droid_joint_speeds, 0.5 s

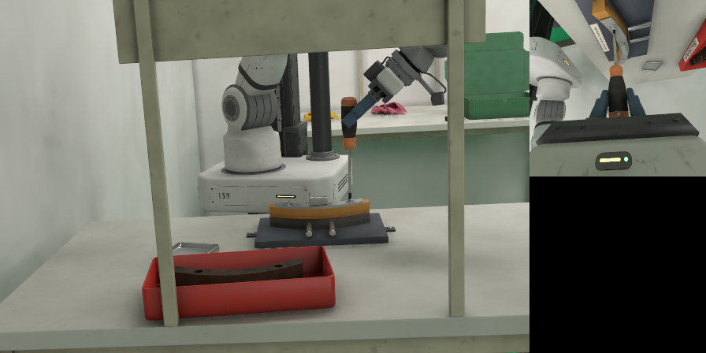R joints -57 32 90 -27 98 148, 389 316 1074, 5 -74 -67, 100 8 -1, 33. Torso joints 498. Camera 1737 568 1255, -93 -30 -21, -29 95 -6

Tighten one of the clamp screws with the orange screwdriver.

[0.01, -0.03, -0.06, 0.02, 0.10, 0.01, 1.00, 0.001]
